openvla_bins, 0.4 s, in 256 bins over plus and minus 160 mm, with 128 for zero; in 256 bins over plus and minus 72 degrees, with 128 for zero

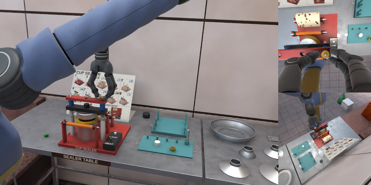R -181 10 1180, -3 95 32, 94 14 -31, 30, tips 0 -27 176, 15 26 178, -15 26 179. Base. Camera 659, 4 -95 -32

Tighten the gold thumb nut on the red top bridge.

128 129 127 131 60 105 50 128 128 128 128 128 128 128 128 128 128 128 128
